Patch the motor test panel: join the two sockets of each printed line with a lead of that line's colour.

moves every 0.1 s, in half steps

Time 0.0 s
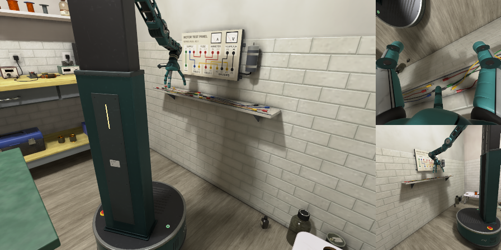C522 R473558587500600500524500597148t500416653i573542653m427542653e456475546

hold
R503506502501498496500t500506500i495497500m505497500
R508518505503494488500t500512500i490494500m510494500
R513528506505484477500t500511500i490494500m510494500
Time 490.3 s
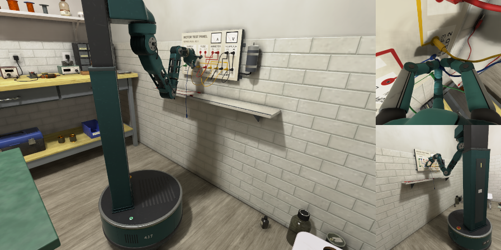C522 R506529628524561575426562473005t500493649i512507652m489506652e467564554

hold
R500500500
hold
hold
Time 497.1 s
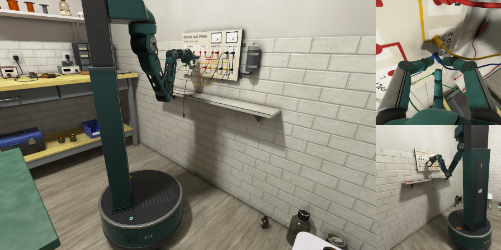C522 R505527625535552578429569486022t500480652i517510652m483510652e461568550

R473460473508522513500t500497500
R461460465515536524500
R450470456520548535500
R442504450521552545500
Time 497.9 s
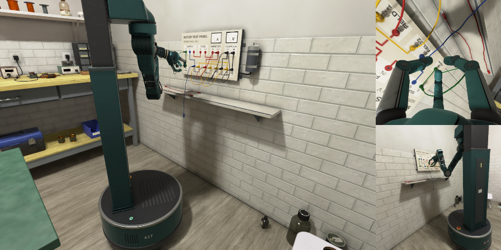C522 R485534608549556567413523543028t500477652i519511652m480511652e442568554

R475622484526516541500
R486624488532514547500
R494624487537516553500
R502622482537522560500
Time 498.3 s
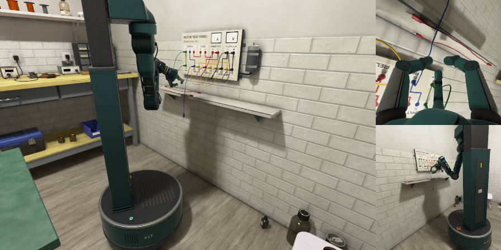C522 R482557605540555574416489553028t500477652i519511652m480511652e444578531

R504620479534530565500
R501614479528538566500
R499608483524544566500
R499600494522548565500
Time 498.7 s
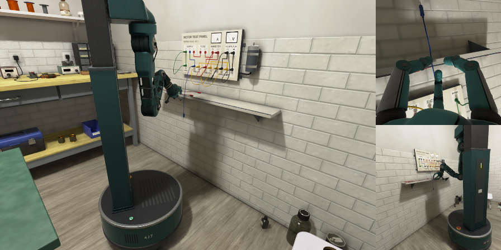C522 R482585601533553578453438563028t500477652i519511652m480511652e444581514

R498590506521550564500
R501582513516552560500
R506574516512552555500
R507558514508544546500
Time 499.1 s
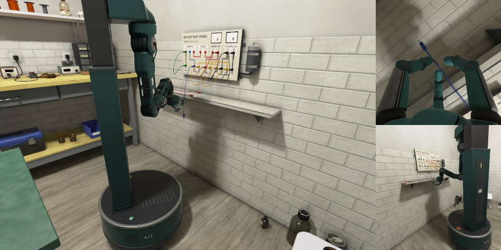C522 R482603603537559571509421561028t500477652i519511652m480511652e445581514

R508542510504532534500
R504522505501516520500
R502506501500506507500
hold
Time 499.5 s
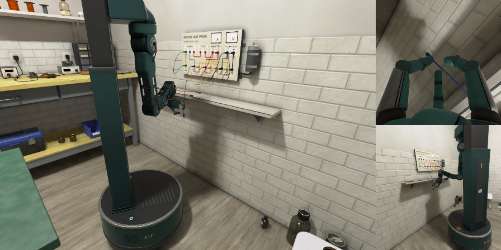C522 R483609604538564567532423556028t500477652i519511652m480511652e446581517

hold
hold
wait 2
R503506502
R509514504
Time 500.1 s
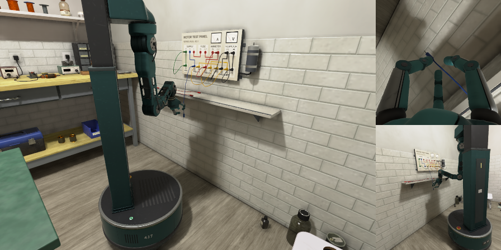C522 R484610604538564567531423556028t500477652i519511652m480511652e446581517

R518524505502500501500
R523530505
R521530504502498501500
R518524505
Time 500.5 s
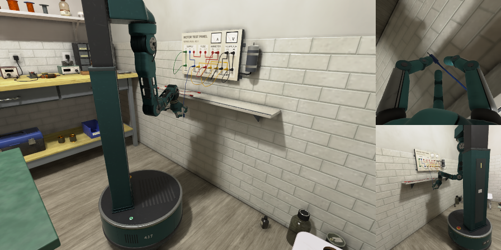C522 R488616605537564568531423556028t500477652i519511652m480511652e447581517

R511514502501500503500
hold
hold
R500500500
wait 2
R502504504t500504500i497498500m504498500
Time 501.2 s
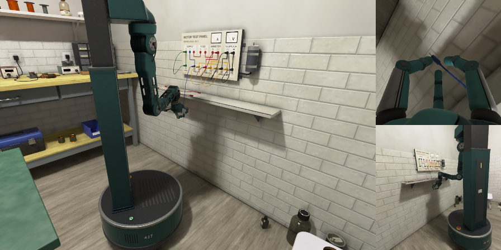C522 R489617606536564568533423555028t500477652i519511652m480511652e447581518

R506508509t500504499i496498499m504498499
R508512513498500499500t500502500i498499500m501499500
R510512514t500501499i498499499m501499499
R506510509t500505498i494497497m506497497
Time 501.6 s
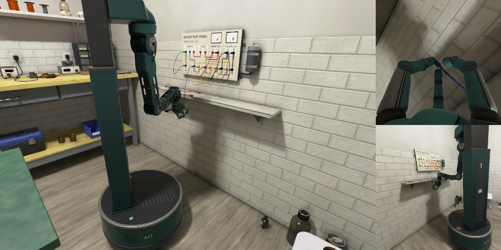C522 R490620608536565567532424556021t500481652i516509652m483510652e448580520

Rt500501500i499500500m500500501
Rt500502499i496498498m503498499
Rt500499502i502501502m498501502
Rt500502501i499499501m502499501
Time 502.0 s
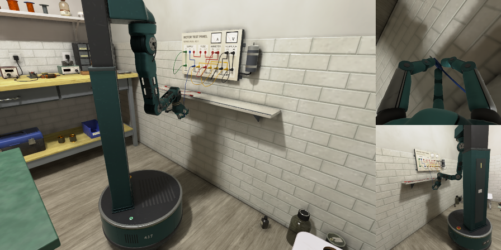C522 R491620608536565567532424556015t500483651i513507651m486508651e448580520

Rt500503501i499499502
Rt500505500i497498500m504498500
Rt500505500i496498500m504498500
Rt500505500i499500500m501500500
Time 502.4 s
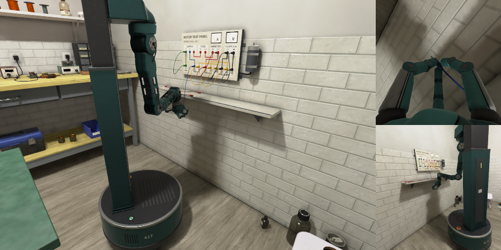C522 R491620608536565567532424556011t500487653i513507653m487507653e448580520

Rt500501500i498499499m502499499
Rt500503498i493496496m507496496
Rt500507496i488493493m512493493
Rt500509495i487493492m513493492
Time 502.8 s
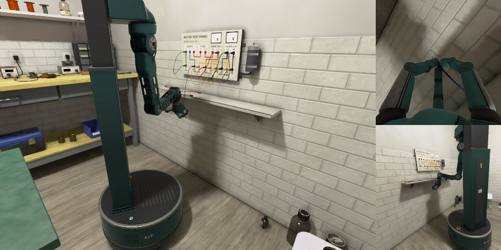C522 R491620608536565567532424556008t500489652i512507652m488507652e448580520

Ri487493493
Rt500507496m512493493
Rm512494494
Rm512494494
